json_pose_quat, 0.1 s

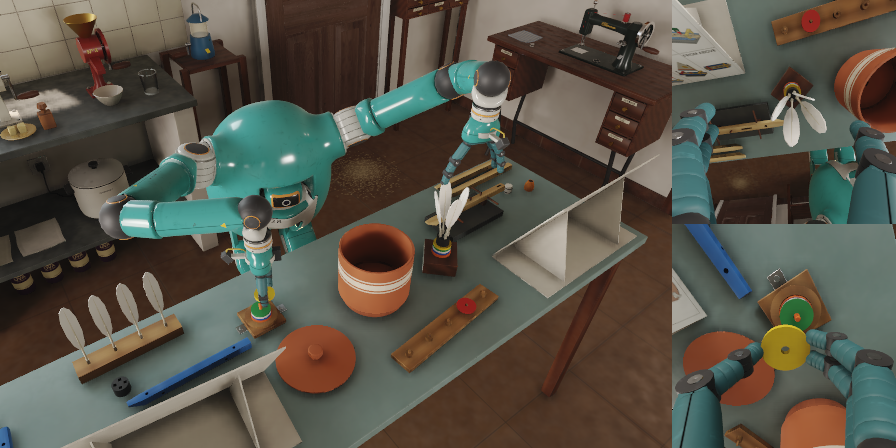R 494 -177 115, 1 0 -100, -96 28 -2, 40, tips 0 -28 145, 12 28 146, -12 28 146. L 505 352 318, -1 0 -100, 0 -100 0, 126, tips 0 75 145, 12 -74 147, -12 -74 147. Base. Camera 1309 -354 1007, -70 31 -64, 40 92 0
{"right": {"position": [0.494, -0.177, 0.115], "rotation": [0.005, -0.599, 0.801, -0.006], "gripper": 0.040, "thumb": [0.000, -0.028, 0.145], "index": [0.012, 0.028, 0.146], "middle": [-0.012, 0.028, 0.146]}, "left": {"position": [0.505, 0.352, 0.318], "rotation": [0.001, -1.000, -0.001, 0.003], "gripper": 0.126, "thumb": [0.000, 0.075, 0.145], "index": [0.012, -0.074, 0.147], "middle": [-0.012, -0.074, 0.147]}, "base": [0.000, 0.000, 0.000]}

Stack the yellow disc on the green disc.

{"right": {"position": [0.472, -0.182, 0.095], "rotation": [0.002, -0.599, 0.801, -0.002], "gripper": 0.025, "thumb": [0.000, -0.018, 0.143], "index": [0.012, 0.020, 0.145], "middle": [-0.012, 0.021, 0.145]}, "left": {"rotation": [0.002, -1.000, -0.001, 0.003]}}
